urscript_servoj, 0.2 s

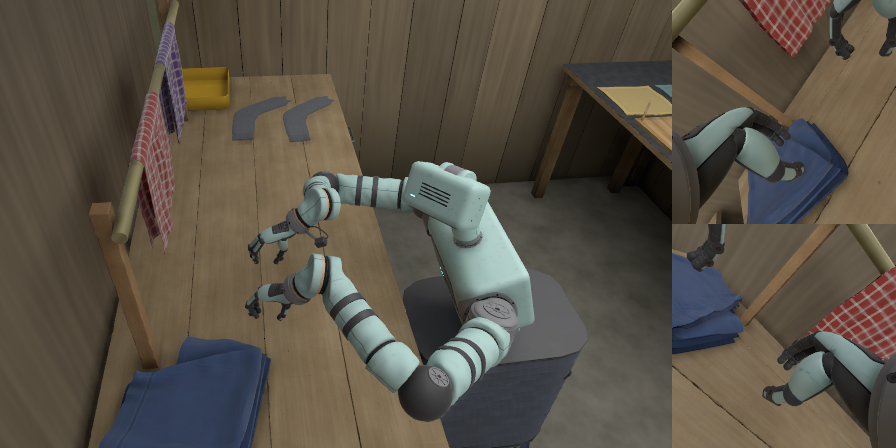R joints 99 42 -41 109 90 -130 112, 605 -49 979, 25 3 -97, 97 4 25, 36, tips 13 15 105, 18 64 105, 4 64 105. L joints 122 73 -75 109 102 -80 75, 606 131 991, 12 -5 -99, -95 29 -13, 36, tips 13 -15 104, 18 -64 105, 3 -64 105. Torso joints 90. Base. Camera 592 873 1893, -13 -74 -66, -99 14 4
servoj([1.7276, 0.7389, -0.7199, 1.9026, 1.5700, -2.2686, 1.9628]) # right
rq_move(141) # right
set_thumb([0.013, 0.015, 0.105]) # right
set_index([0.018, 0.064, 0.105]) # right
set_middle([0.004, 0.064, 0.105]) # right
servoj([2.1318, 1.2760, -1.3036, 1.8966, 1.7788, -1.3897, 1.3116]) # left
rq_move(141) # left
set_thumb([0.013, -0.015, 0.104]) # left
set_index([0.018, -0.064, 0.105]) # left
set_middle([0.003, -0.064, 0.105]) # left
set_torso([0.090])
set_base([0.000, 0.000, 0.0000])

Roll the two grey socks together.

servoj([1.6161, 0.7310, -0.6523, 1.9144, 1.3451, -2.0792, 1.7119]) # right
rq_move(140) # right
set_thumb([0.013, 0.015, 0.104]) # right
set_middle([0.004, 0.064, 0.106]) # right
rq_move(140) # left
set_index([0.017, -0.063, 0.105]) # left
set_base([0.000, 0.000, -0.0001])
